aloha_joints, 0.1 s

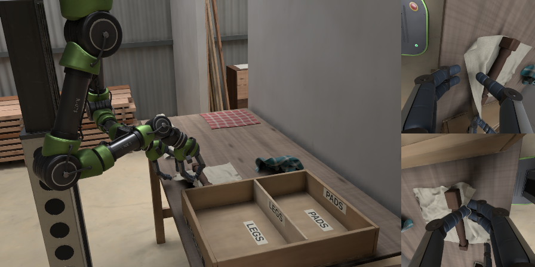R joints -28 -31 131 -27 -54 -143, 357 -132 79, 21 3 -98, -98 3 -21, 0, tips 0 -6 145, 12 5 146, -12 5 147. L joints -76 -24 115 -67 -81 -87, 301 1 47, 47 -6 -88, 87 17 45, 28, tips 0 23 145, 12 -22 147, -12 -22 147. Torso joints 709. Base. Camera 96 -1283 685, 23 91 -35, 96 -26 -4
[-1.326, -0.416, 2.007, -1.168, -1.422, -1.516, 0.22, 0.000, 0.023, 0.145, 0.012, -0.022, 0.147, -0.012, -0.022, 0.147, -0.487, -0.543, 2.289, -0.468, -0.951, -2.501, 0.00, 0.000, -0.006, 0.145, 0.012, 0.005, 0.146, -0.012, 0.005, 0.147, 0.709, 0.000, 0.000, 0.000]

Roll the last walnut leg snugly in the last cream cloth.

[-1.323, -0.402, 1.973, -1.190, -1.431, -1.468, 0.22, 0.000, 0.023, 0.146, 0.012, -0.022, 0.147, -0.012, -0.022, 0.147, -0.487, -0.543, 2.289, -0.468, -0.951, -2.501, 0.00, 0.000, 0.008, 0.138, 0.012, -0.005, 0.141, -0.012, -0.007, 0.141, 0.709, 0.000, 0.000, 0.000]
